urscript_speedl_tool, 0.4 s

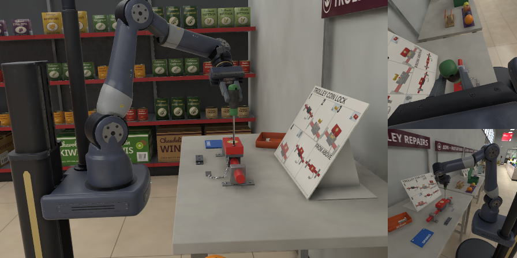R 122 174 1160, 15 66 -74, -98 0 -20, 33. Base. Camera 432, -1 23 97, 100 4 0

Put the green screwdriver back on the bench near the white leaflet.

speedl(in_tool([0.020, 0.001, -0.018, 0.00, 0.00, -0.01]), a=5)
rq_move(253)
set_base([0.000, 0.000, 0.000])
